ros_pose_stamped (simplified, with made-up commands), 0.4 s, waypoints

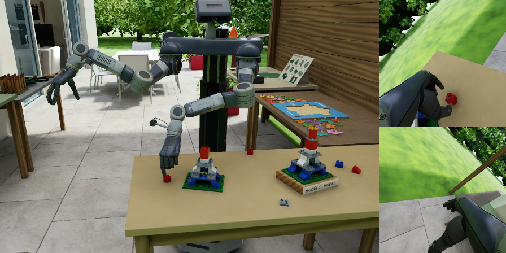R 562 -541 297, 0 0 -100, 91 -41 0, 96, tips 15 -12 123, 21 106 124, 4 106 125, -13 107 122, -28 104 102. L 624 -42 54, 0 0 -100, -100 -3 0, 28, tips 15 -17 124, 15 -76 125, 7 -43 74, -10 -40 66, -21 -39 59. Base. Camera 1654 354 632, -91 -26 -33, -28 96 0
right_pose: {position: {x: 0.5621, y: -0.5406, z: 0.2969}, orientation: {x: 0.839, y: 0.544, z: 0.000, w: 0.002}}
right_gripper: {position: 0.0960}
right_thumb: {thumb_x: 0.0150, thumb_y: -0.0120, thumb_z: 0.1231}
right_index: {index_x: 0.0211, index_y: 0.1056, index_z: 0.1242}
right_middle: {middle_x: 0.0040, middle_y: 0.1063, middle_z: 0.1253}
right_ring: {ring_x: -0.0125, ring_y: 0.1067, ring_z: 0.1216}
right_little: {little_x: -0.0281, little_y: 0.1044, little_z: 0.1022}
left_pose: {position: {x: 0.6240, y: -0.0420, z: 0.0536}, orientation: {x: -0.718, y: 0.696, z: 0.000, w: 0.000}}
left_gripper: {position: 0.0278}
left_thumb: {thumb_x: 0.0146, thumb_y: -0.0169, thumb_z: 0.1245}
left_index: {index_x: 0.0146, index_y: -0.0764, index_z: 0.1253}
left_middle: {middle_x: 0.0066, middle_y: -0.0432, middle_z: 0.0744}
left_ring: {ring_x: -0.0096, ring_y: -0.0401, ring_z: 0.0662}
left_little: {little_x: -0.0211, little_y: -0.0393, little_z: 0.0591}
base: {forward: 0.0000, left: 0.0000, turn_left: 0.000}

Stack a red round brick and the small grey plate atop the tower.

right_pose: {position: {x: 0.5620, y: -0.5405, z: 0.2970}, orientation: {x: 0.839, y: 0.544, z: 0.000, w: 0.002}}
right_thumb: {thumb_x: 0.0149, thumb_y: -0.0120, thumb_z: 0.1231}
left_pose: {position: {x: 0.6236, y: -0.0428, z: 0.0376}, orientation: {x: -0.718, y: 0.696, z: 0.000, w: 0.000}}
left_gripper: {position: 0.0280}
left_thumb: {thumb_x: 0.0147, thumb_y: -0.0170, thumb_z: 0.1245}
left_index: {index_x: 0.0147, index_y: -0.0772, index_z: 0.1252}
left_middle: {middle_x: 0.0066, middle_y: -0.0434, middle_z: 0.0740}
left_ring: {ring_x: -0.0097, ring_y: -0.0401, ring_z: 0.0658}
left_little: {little_x: -0.0209, little_y: -0.0394, little_z: 0.0591}
base: {forward: -0.0001, left: -0.0001, turn_left: 0.000}
